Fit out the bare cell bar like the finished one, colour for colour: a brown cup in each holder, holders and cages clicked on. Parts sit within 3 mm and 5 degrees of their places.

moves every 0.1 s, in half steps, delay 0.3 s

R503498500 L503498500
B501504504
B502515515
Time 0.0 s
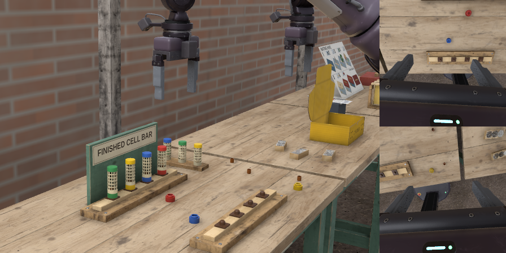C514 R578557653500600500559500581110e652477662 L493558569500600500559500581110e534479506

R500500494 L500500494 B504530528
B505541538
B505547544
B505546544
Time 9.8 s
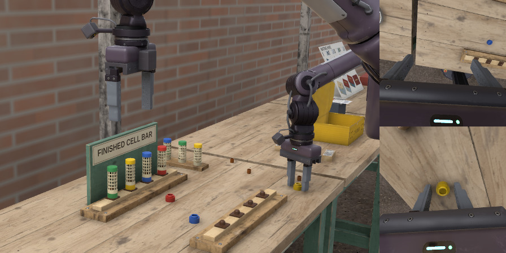C514 R579635632500600500438500579041e641532655 L473558516500600500542500591110e525479462

hold
R501496499
R501480499
R497462494e497484503
R484452476
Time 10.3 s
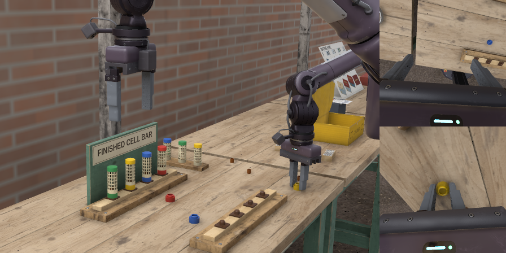C514 R579635632500600500438500579024e641532655 L473558516500600500542500591110e525479462

R468450452
R454462433
R444476420
R439484413e388500492
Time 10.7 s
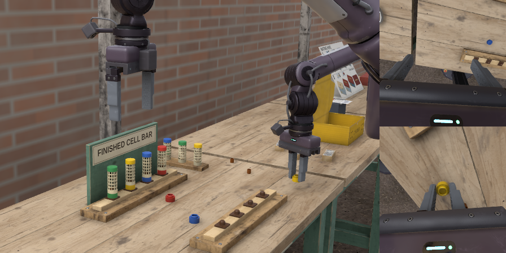C514 R576627628500600500438500579024e640530656 L473558516500600500542500591110e525479462

R439484413e381478485
R441482415e381468473
R444484415e382462461
R442484416e388454452
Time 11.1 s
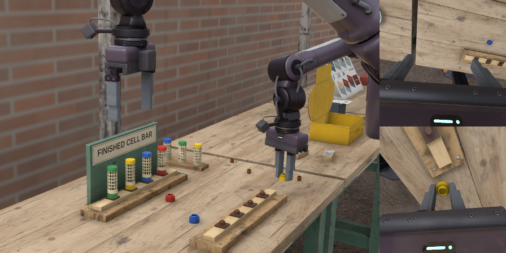C514 R565622613500600500438500579024e621531655 L473558516500600500542500591110e525479462

R442484416e400470445
R441484415e410488441
R442486416e417478433
R446486420e428478433
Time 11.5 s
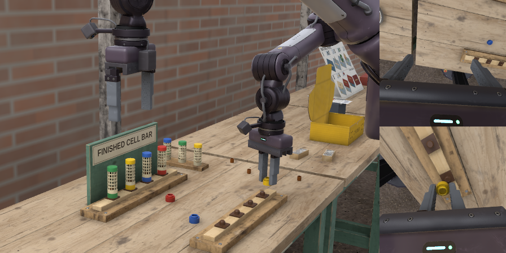C514 R550618593500600501438499579024e595523647 L473558516500600500542500591110e525479462

R449486426499500501500e441480434
R458488437e451478436
R468488452e465482450
R477492466
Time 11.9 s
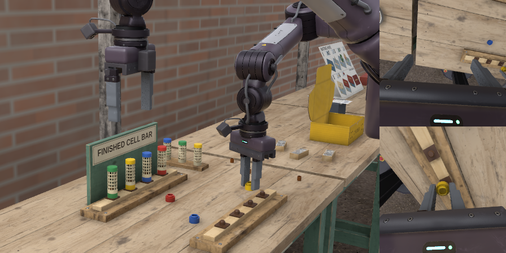C514 R537615574500600500438500579024e576518632 L472558516500600500542500591110e525479462

R487496479
R496498490
R501498499
hold
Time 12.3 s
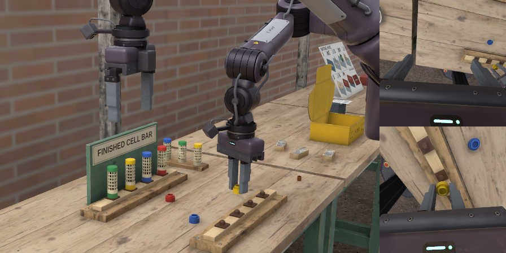C514 R529613564500600500438500579024e568515621 L472558515500600500542500591110e525480462

hold
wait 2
R503500503
R503500506
hold
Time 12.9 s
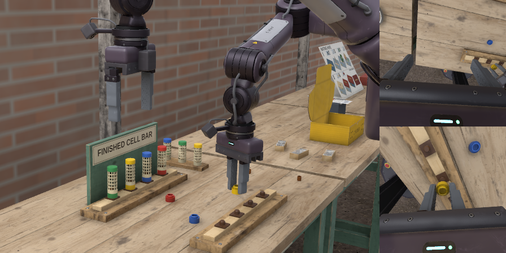C514 R529613564500600500438500579024e567515620 L472558516500600500542500591110e525479462

hold
R503498500
hold
R503508500
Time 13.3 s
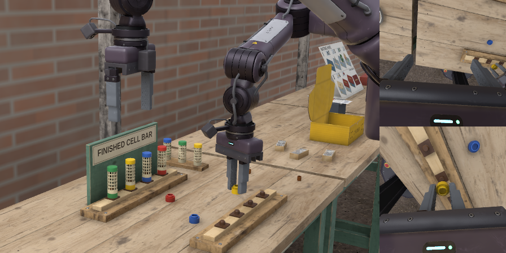C514 R529613564500600500438500579024e568515620 L472558516500600500542500591110e525479462

R504528501
R507540501
R506542500
R503534500
R501522501
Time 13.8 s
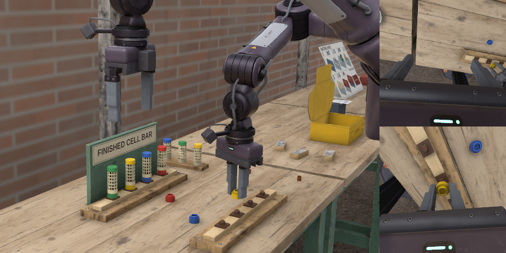C514 R529618564500600500438500579024e567517620 L472558516500600500542500591110e525479462

R503514500
R504512501
R501514501
R501520501
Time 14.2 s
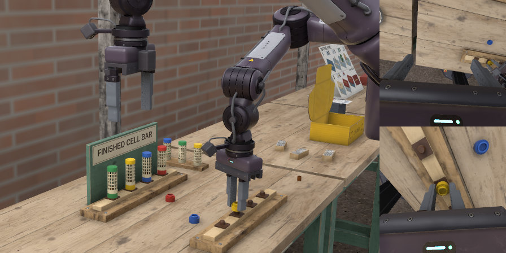C514 R529624564500600500438500579024e567521619 L472558516500600500542500591110e525479462

R501524501
R501528501
R501524501
hold
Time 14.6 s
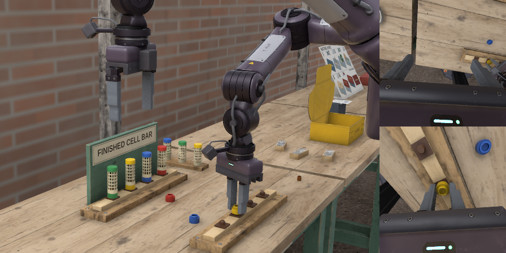C514 R530626564500600500438500579024e566523618 L473558516500600500542500591110e525479462

R503524503
hold
hold
R503512503
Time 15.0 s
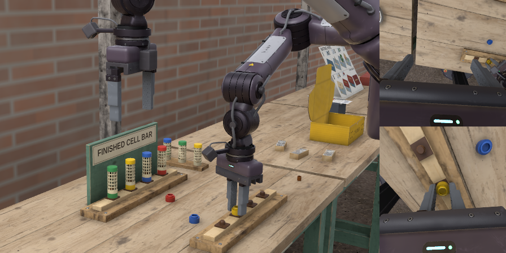C514 R530627564500600500438500579024e566523618 L473558516500600500542500591110e525480463

R503502503e497494497
R503496503
R501492501
hold
hold
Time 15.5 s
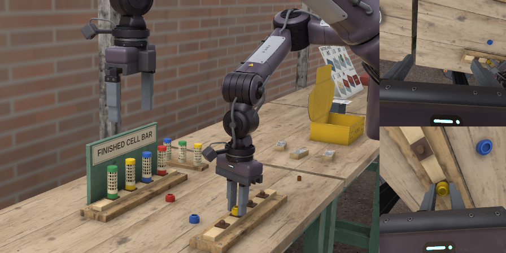C514 R530627564500600500438500579024e566523618 L472558516500600500542500591110e525480463

hold
hold
R501492501500502500518
hold
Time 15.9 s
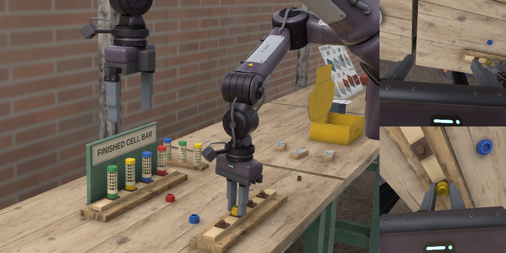C514 R530627564500600500438500579024e566522618 L472558516500600500542500591110e525479462

hold
hold
hold
hold
R504498501
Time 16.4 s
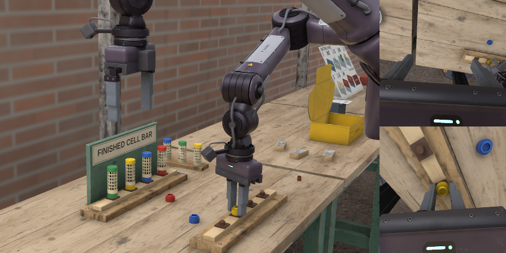C514 R530627564500600500439500579024e566522618 L472558516500600500542500591110e525479462

R504484501
R499470501
R475468509
R448474516
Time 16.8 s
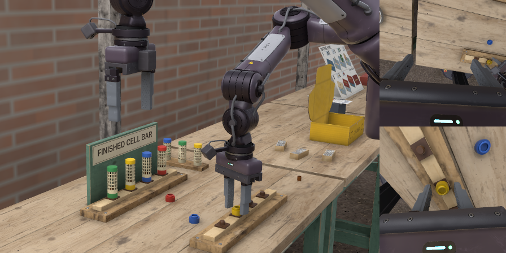C514 R529625564500600500439500579042e566522618 L473558516500600500542500591110e525479462

R428498519
R424524521
R432532518
R446528515
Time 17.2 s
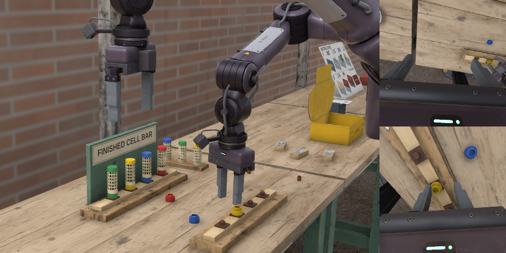C514 R523619566500600500439500579042e566519618 L473558516500600500542500591110e525479462

R465520510
R480512509
R493504504
R500500503e494494489
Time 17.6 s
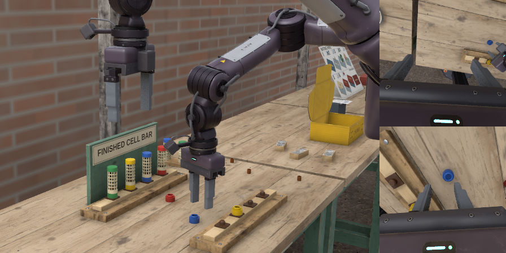C514 R508625570501600500439500579042e562523609 L472558516500600500542500591110e525479462

R501498501e497496492
hold
hold
R506520500
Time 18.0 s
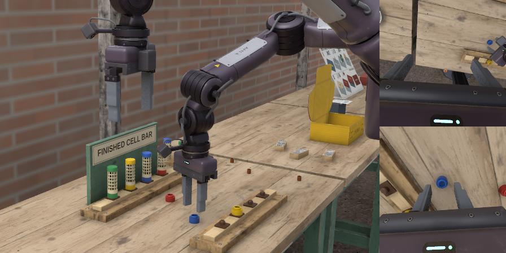C514 R504627571500600500439500579042e561524606 L473558516500600500542500591110e525479462

R506538500
R506536500
R503524500
hold
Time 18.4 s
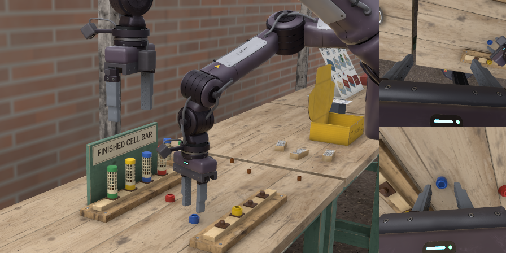C514 R504629571500600500439500579042e561525606 L472558516500600500542500591110e525479462

hold
R504498501500500500460
R504498501500500500460
R504500501500500500460
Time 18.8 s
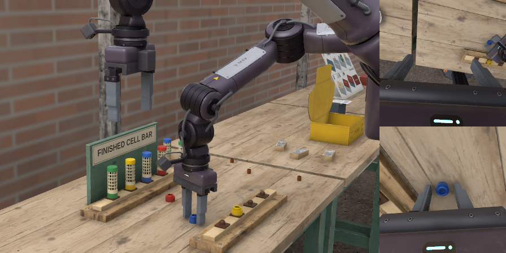C514 R505635570500600500439500579042e561529605 L472558516500600500542500591110e525479462

hold
R501498501
R501498501500500500469
hold
hold
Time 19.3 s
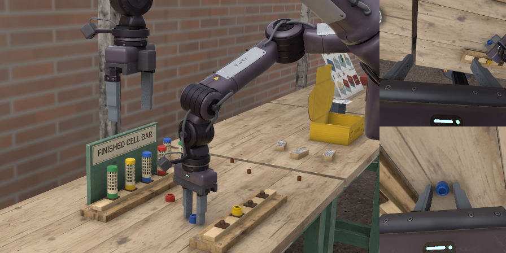C514 R505635570500600500439500579031e561529605 L472558516500600500542500591110e525479462

R506494500
R503478500
R506460503
R528448508
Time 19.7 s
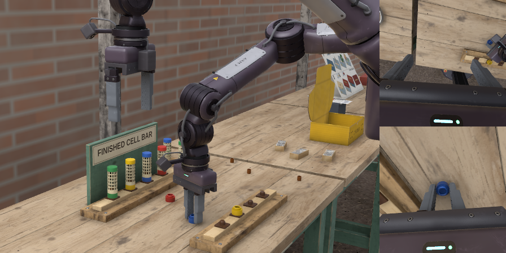C514 R505635571500600500439500579024e560529604 L472558516500600500542500591110e525479462

R554442516e519456555
R575450523
R589460526
R592468526
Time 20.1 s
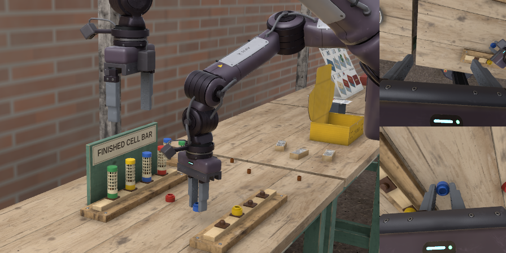C514 R508626571500600500439500579024e562524609 L472558515500600500542500591110e525479462

R585470524
R574476522
R560482516e529484531
R543486511500500500500
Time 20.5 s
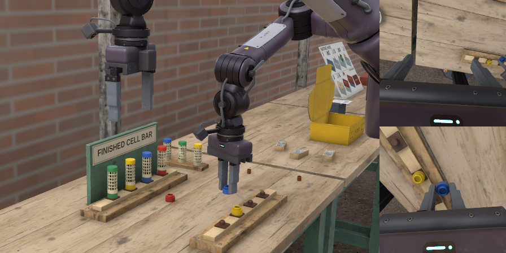C514 R527617577500600500439500579024e571517625 L473558516500600500542500591110e525479462

R527490507
R514494503
hold
hold
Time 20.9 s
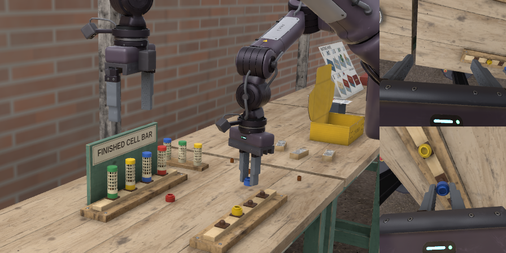C514 R538614580500600500439500579024e578513633 L473558516500600500542500591110e525479462

R501500501
hold
R504510501
R504528501
R503540500
R503542500
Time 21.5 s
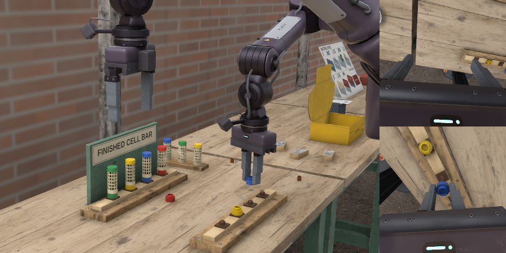C514 R539613580500600500439500579024e579513634 L472558516500600500542500591110e525479462

R503534500
R503522500
R503514500
R503512500
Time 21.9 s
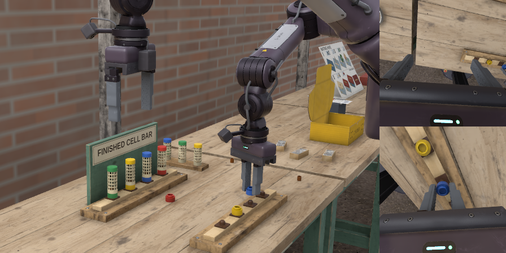C514 R539621580500600500439500579024e578518633 L472558516500600500542500591110e525479462

R503514503
R503518503
R503524503
R503528503
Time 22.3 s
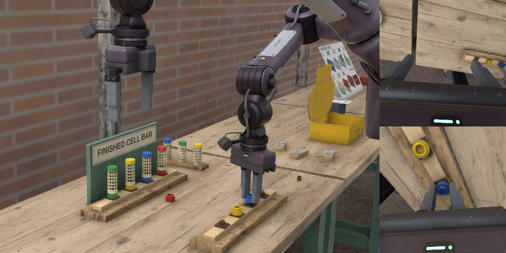C514 R539625580500600500439500579024e577520633 L473558516500600500542500591110e525479462

R503524503
hold
hold
R504514501
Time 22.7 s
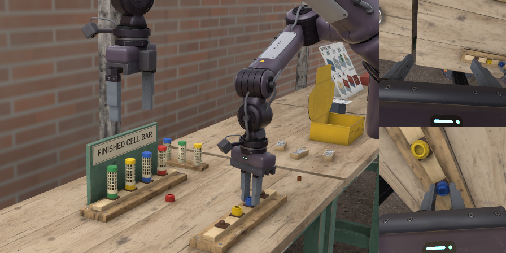C514 R539627580500600500439500579024e577521633 L473558516500600500542500591110e525479462

R504504501
R504498501e499492499
R504494501
hold
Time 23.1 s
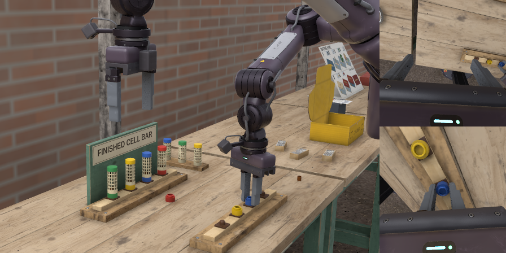C514 R539627580500600500439500579024e577521633 L473558516500600500542500591110e525479463

hold
hold
hold
R503492503500500500518
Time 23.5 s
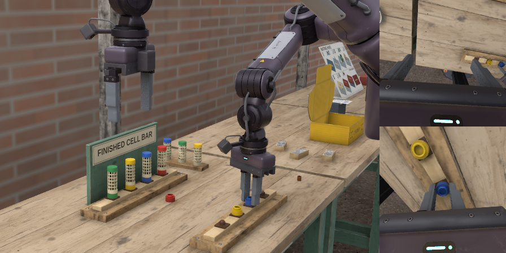C514 R539627580500600500439500579024e577520633 L472558516500600500542500591110e525479462

hold
hold
hold
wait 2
R503492500
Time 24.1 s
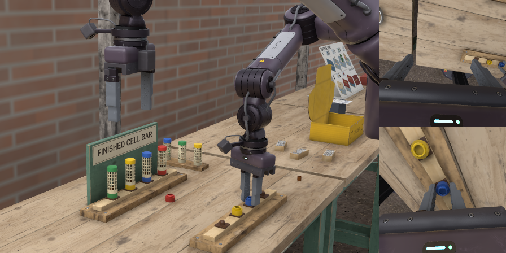C514 R539626580500600500439500579033e577520633 L472558516500600500542500591110e525479462

R503476500
R512466514500500500484
R527464538
R542476563
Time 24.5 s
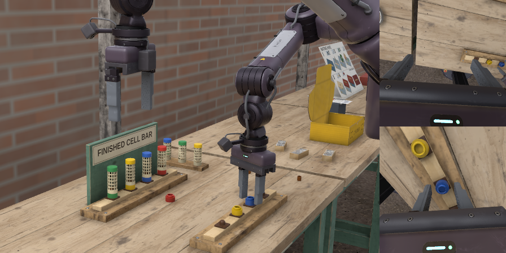C514 R539625580500600500439500579042e577519633 L472558516500600500542500591110e525479462

R551494580
R555508587e576494551
R555512587e577492544
R554512585
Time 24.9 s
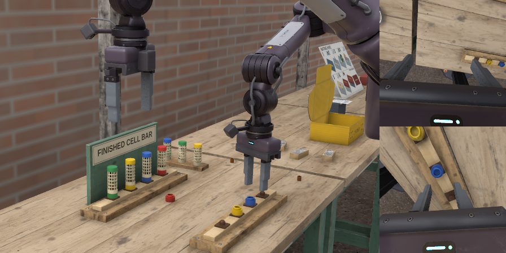C514 R543619586500600500439500579042e585515640 L472558515500600500542500591110e525479462

R556512585e594516538
R556512585e599526532
R555512587
R554512585e589520514
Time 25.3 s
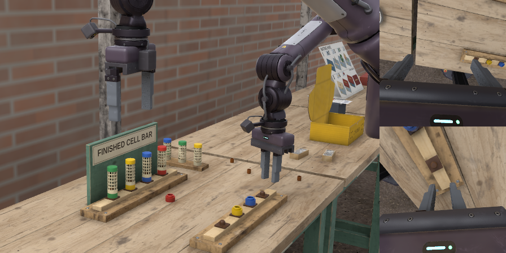C514 R556621607500600500439500579026e604514651 L473558516500600500542500591110e525479462

R554512585e588518507
R552512584
R551510577
R545508569
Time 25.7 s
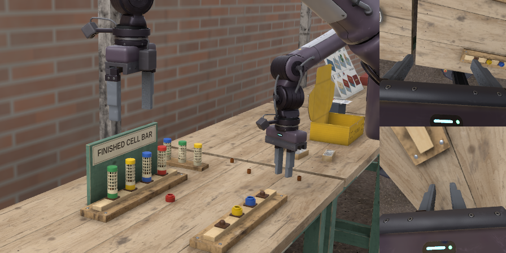C514 R568623627500600499439500579026e627519656 L473558516500600500542500591110e525479462

R538508556
R527506541
R517502528
R510500515
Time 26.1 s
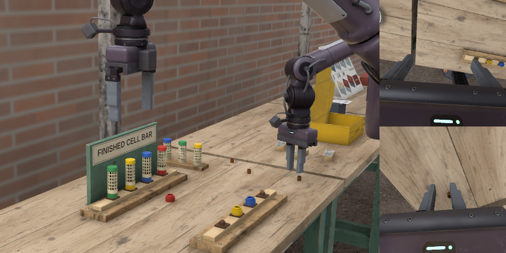C514 R579626644500600499439500579026e644522656 L473558516500600500542500591110e525479462

hold
hold
hold
hold
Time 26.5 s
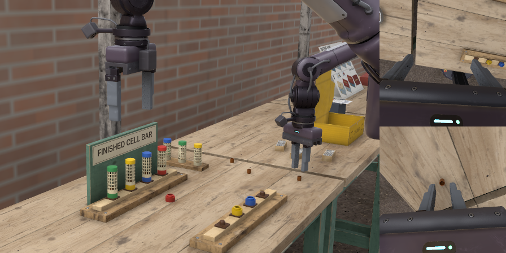C514 R583627652500600500439500579026e649523655 L473558516500600500542500591110e525479462

hold
R500498494
hold
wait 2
R500516497
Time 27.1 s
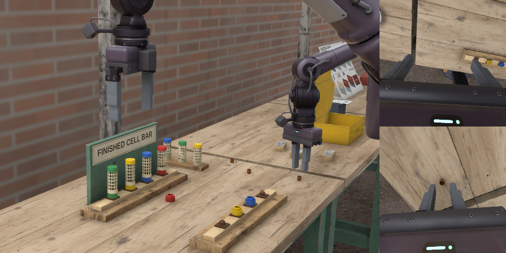C514 R583627651500600500439500579026e649523655 L473558516500600500542500591110e525479462

R500534497
R503532497
R501520499
R501508499
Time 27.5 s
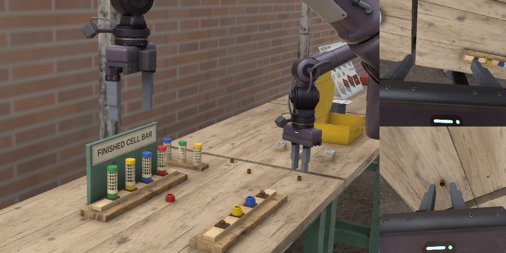C514 R583629651500600500439500579026e648523655 L473558516500600500542500591110e525479462

hold
hold
R501498499500500500483
hold
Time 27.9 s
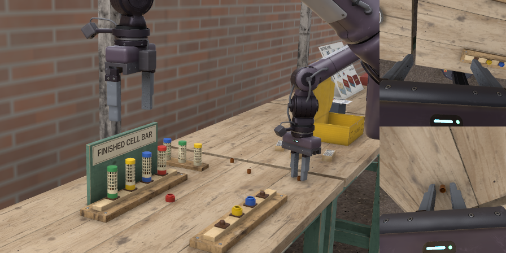C514 R583634651500600500439500579026e645524655 L473558516500600500542500591110e525479462

hold
hold
hold
hold
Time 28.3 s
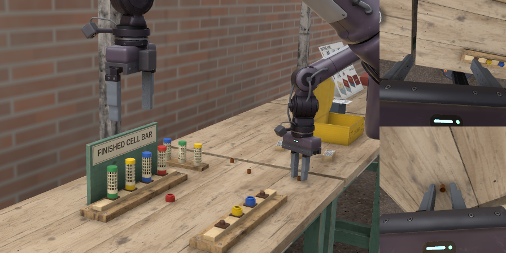C514 R583634651500600500439500579019e645524655 L473558516500600500542500591110e525479462

R500494497
R500478497501500501496
R500462494501500501508
R490452473
R472450451
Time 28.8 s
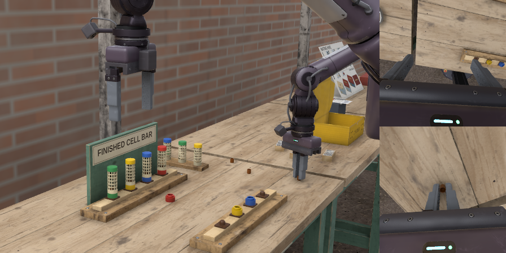C514 R583633651500600500439500579011e645524655 L473558516500600500542500591110e525479462

R458462428
R449476414
R446482412
R448484410
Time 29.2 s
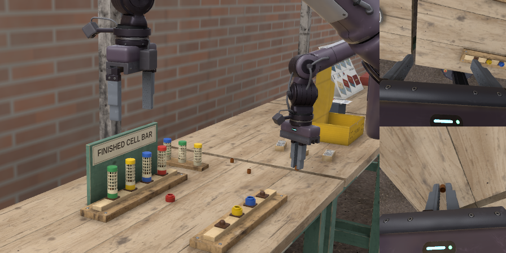C514 R579623644499600500439499579011e646522655 L473558516500600500542500591110e525479462

R451484410
R449484412e397494486
R448484410e395492479
R446484412e398496470
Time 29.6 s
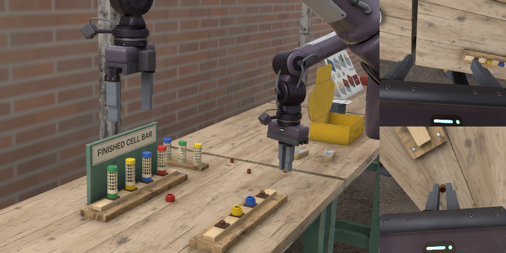C514 R567620624500600501439499579011e629521657 L472558516500600500542500591110e525479462

R448486413e403498465
R449484414e407498458
R452484417e410486449
R456486421e417478445
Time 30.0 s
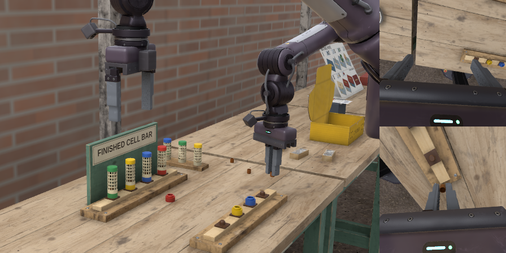C514 R555617605500600501439500579011e607520652 L473558516500600500542500591110e525479462

R462488435e437486453
R470490448e453496460
R481492465
R490494479
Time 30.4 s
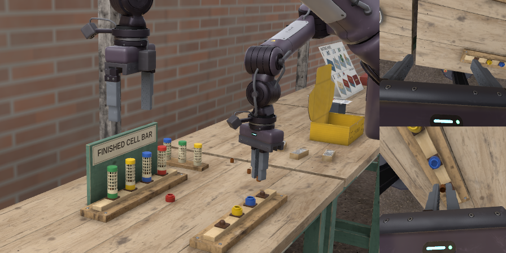C514 R544614587500600501439499579011e587517642 L472558516500600500542500591110e525479462

R496498490
hold
hold
hold
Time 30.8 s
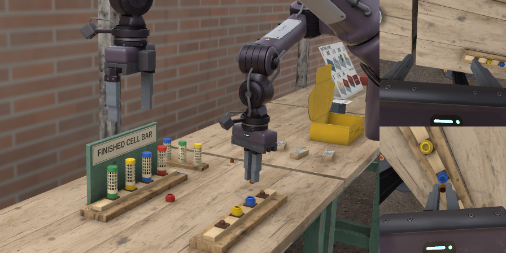C514 R539612580500600500439500579011e580516635 L472558516500600500542500591110e525480462

hold
R503498503
R504498504
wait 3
R503516500
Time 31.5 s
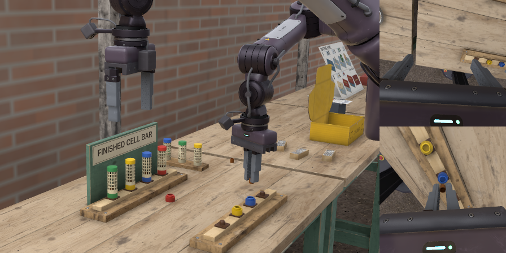C514 R539612580500600500439500579011e580516635 L472558516500600500542500591110e525480462

R503532500
R501536501
R501532501
R503524500
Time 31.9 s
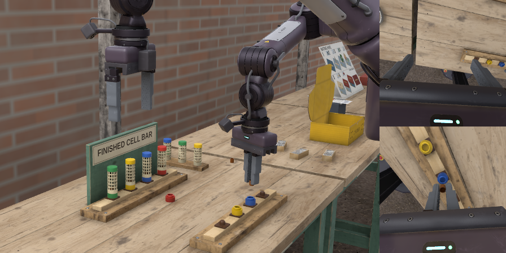C514 R539614580500600500439500579011e580517635 L473558516500600500542500591110e525480462

R503514500
R503508500
R503508500
hold
